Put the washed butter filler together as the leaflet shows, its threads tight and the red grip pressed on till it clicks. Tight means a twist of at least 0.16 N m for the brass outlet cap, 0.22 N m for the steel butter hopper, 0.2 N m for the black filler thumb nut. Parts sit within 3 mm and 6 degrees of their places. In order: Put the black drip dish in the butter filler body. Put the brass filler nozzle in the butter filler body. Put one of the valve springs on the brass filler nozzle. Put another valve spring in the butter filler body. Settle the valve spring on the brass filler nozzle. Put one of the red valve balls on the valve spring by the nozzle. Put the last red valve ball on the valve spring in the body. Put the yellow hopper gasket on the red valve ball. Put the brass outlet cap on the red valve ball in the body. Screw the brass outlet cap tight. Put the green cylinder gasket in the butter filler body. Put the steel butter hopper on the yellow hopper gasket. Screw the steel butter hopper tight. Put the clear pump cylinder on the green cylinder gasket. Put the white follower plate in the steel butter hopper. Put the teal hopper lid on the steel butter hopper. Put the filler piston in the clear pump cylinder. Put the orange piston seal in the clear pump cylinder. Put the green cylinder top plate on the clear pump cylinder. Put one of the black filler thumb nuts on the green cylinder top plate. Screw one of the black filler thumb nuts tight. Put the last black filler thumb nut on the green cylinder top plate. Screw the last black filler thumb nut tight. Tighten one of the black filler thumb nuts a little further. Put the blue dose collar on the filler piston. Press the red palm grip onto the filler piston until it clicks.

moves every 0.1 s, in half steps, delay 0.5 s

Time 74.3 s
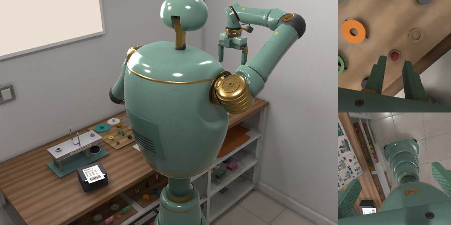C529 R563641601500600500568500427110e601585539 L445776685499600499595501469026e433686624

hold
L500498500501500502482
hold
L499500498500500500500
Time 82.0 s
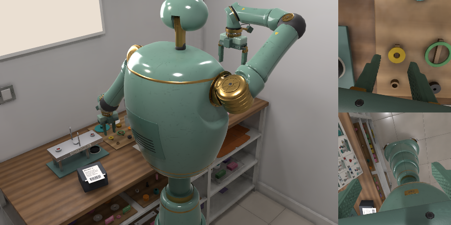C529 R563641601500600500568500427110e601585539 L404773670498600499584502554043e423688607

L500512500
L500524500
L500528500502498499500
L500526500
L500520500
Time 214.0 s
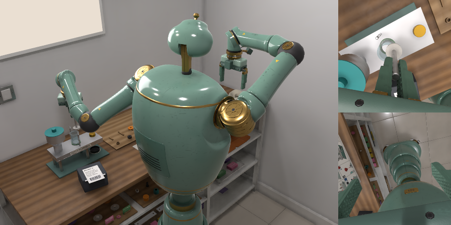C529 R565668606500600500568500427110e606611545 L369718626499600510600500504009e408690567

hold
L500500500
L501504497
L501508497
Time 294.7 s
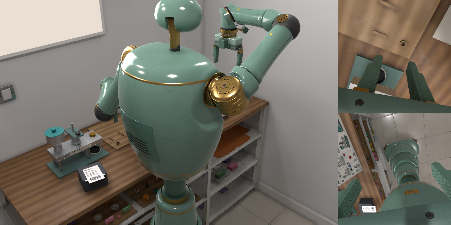C529 R557641599500600500569500427110e596585537 L415748667499600499587500450038e424693598

hold
hold
hold
hold
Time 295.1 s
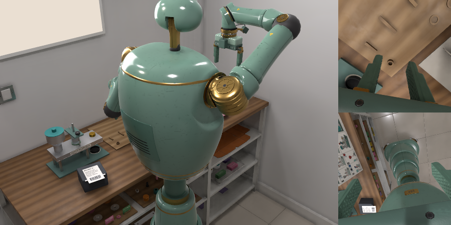C529 R557641599500600500569500427110e596585537 L421751675499600499595501470038e428694604

L499500498
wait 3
B501500500
B505500500
B509500500
B514499500
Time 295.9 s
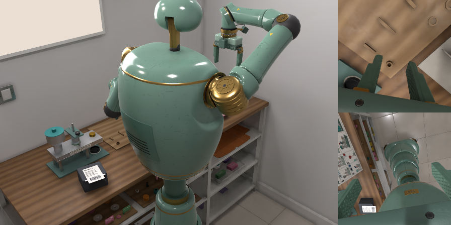C529 R557641599500600500569500427110e596585537 L421751675499600499595500469038e428694603

B519499500
B524499500
B527499500
B529499500
B531499501
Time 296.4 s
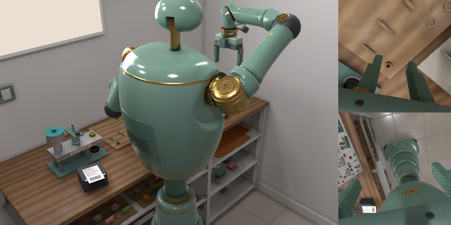C529 R559641600500600500569500427110e598585539 L423751676499600499595500470038e431694606

B532499501
B532499500
B531499500
B530499500
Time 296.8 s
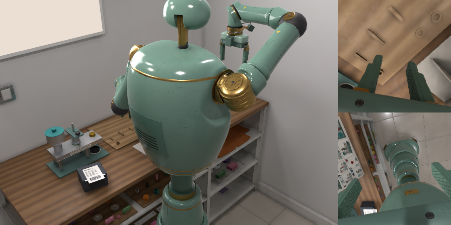C529 R567641607500600500569500427110e607585546 L431751683499600499595500470038e439694613

B528499500
B524499500
B520499500
B516499500
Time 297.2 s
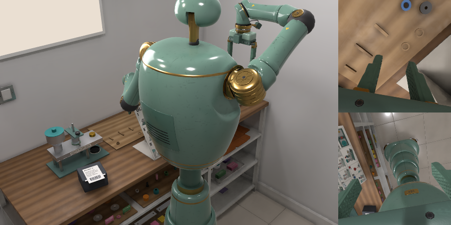C529 R577641616500600500569500427110e617585555 L441751692499600499595500470038e449694622

B511500500
B506500500
hold
hold
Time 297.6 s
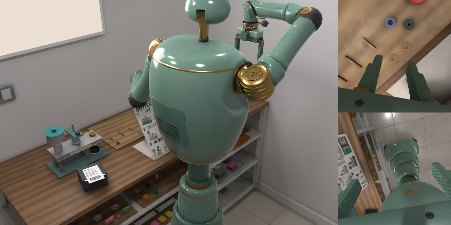C529 R586641624500600500569500427110e625585562 L449751699499600499595500470038e457694629

hold
hold
hold
Le493496499
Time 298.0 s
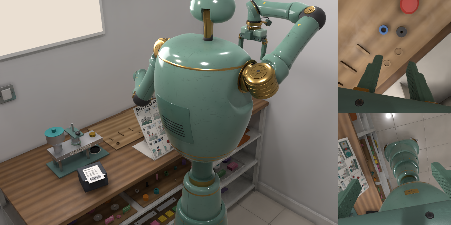C529 R589641626500600500569500427110e627585564 L452751702499600499595500470038e460694631

L500498500e463480499
Le436462503
Le426450506
Le430442513
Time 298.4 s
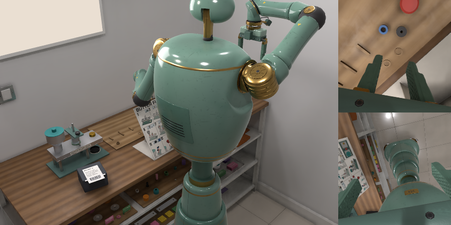C529 R589641626500600500569500427110e627585564 L452751702499600499595500470038e459694631

Le433436520
Le441432525
Le463452520
hold
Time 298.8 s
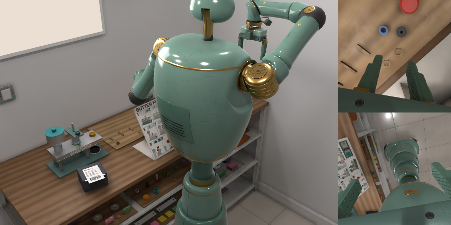C529 R589641626500600500569500427110e627585564 L452751702499600499595501470038e452690631

hold
hold
L506514508500478500500
L513530516500452500500
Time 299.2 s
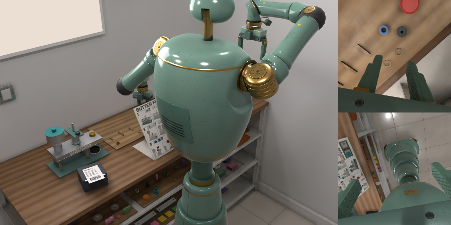C529 R589641626500600500569500427110e627585564 L452751702499600499595501469038e437675635

L515546519500434500500
L514558518500422500500
L512566514501416502500
L511564512501422502500
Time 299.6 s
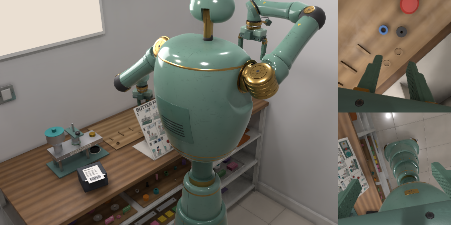C529 R589641626500600500569500427110e627585564 L452751702499600499595500470038e437675635

L510550510501446502500
L506536508503472501500
L504518503
L500506500500498500500
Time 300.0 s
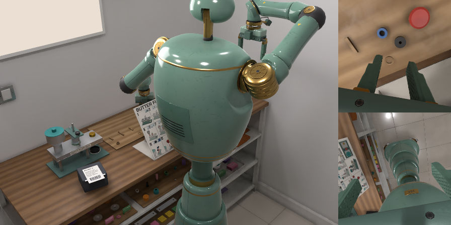C529 R589641626500600500569500427110e627585564 L455761705500600499599501514038e444680639

hold
hold
L500512500
L500526500503500501500
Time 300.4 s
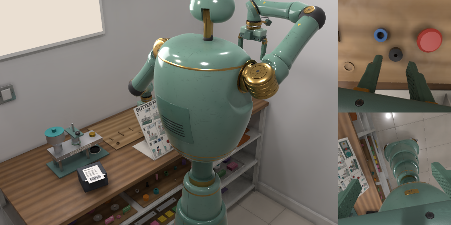C529 R589641626500600500569500427110e627585564 L457772708499600499585501552038e454685644

L500532500
L500530500
L500524500
L500514500
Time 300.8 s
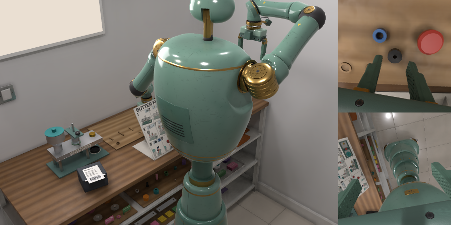C529 R589641626500600500569500427110e627585564 L457773708499600499585501553038e455686644

L500506500
hold
hold
hold
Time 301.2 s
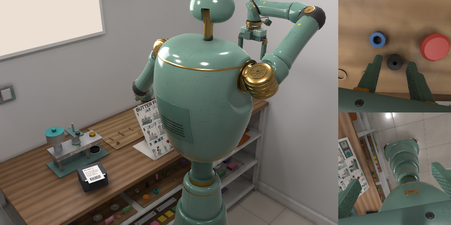C529 R589641626500600500569500427110e627585564 L457780708499600500585501553038e460687647

L501500497500500500479
hold
hold
L500498500
L495492498500496500500
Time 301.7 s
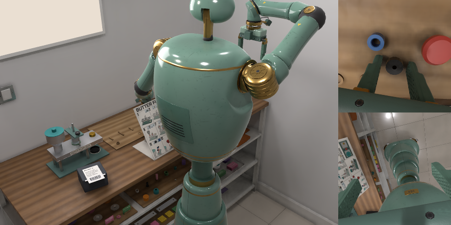C529 R589641626500600500569500427110e627585564 L457781708499600500585501553038e460687647

L486478491500488500500
L473466478500474500500
L456460464500460500500
L438454452499448498500
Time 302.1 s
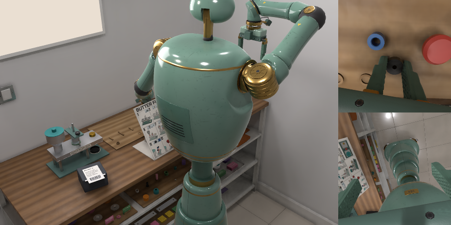C529 R589641626500600500569500427110e627585564 L457781708499600500585501553023e460687647

L423448441499438498500
L415442434500430500500e442482422
L411442432498428501500e451482422
L411444432498428501500
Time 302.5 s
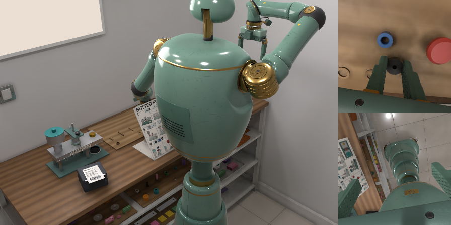C529 R589641626500600500569500427110e627585564 L454777706498600500579501561023e455686643

L411446432500428500500
L411444432500426500500
L411444432499426498500
L411444432497428499500
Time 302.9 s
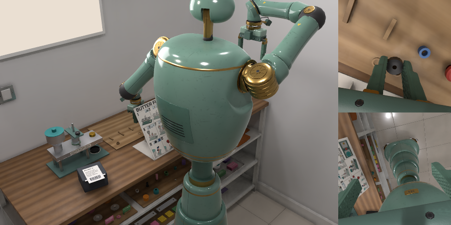C529 R589641626500600500569500427110e627585564 L437765692499600500540500592023e440682624

L410444430498428501500
L410444433500428500500e492482452
L409446431500428500500e507502462
L410454428498428501500e508504473
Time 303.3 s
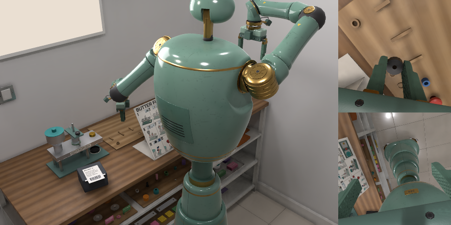C529 R589641626500600500569500427110e627585564 L418753678498600500488500599023e433676609

L410458428498428501500e502498483
L407464427498426501500e498494492
L404474427498426501500e491486500
L407486427498432501500
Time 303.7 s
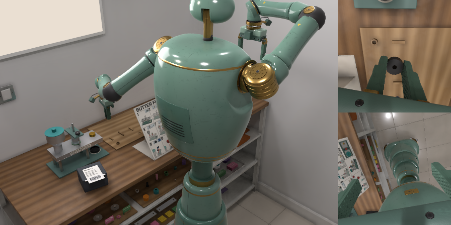C529 R589641626500600500569500427110e627585564 L400740664499600499439500580023e430672599

L414492432500438500500
L427496444501446502500
L442496456499460503500
L462500471499474503500
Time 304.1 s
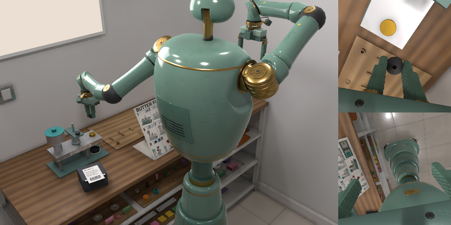C529 R589641626500600500569500427110e627585564 L380732648499600499407500537023e430670597

L482510487
L495514496
hold
hold
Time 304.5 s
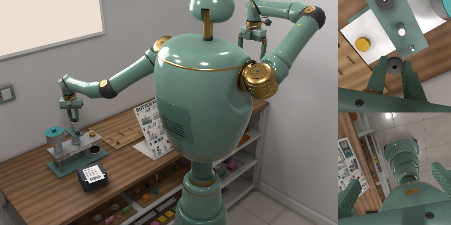C529 R588641626500600500569500427110e627585564 L363730635500600499400500495023e425664601

hold
hold
L500502500
hold
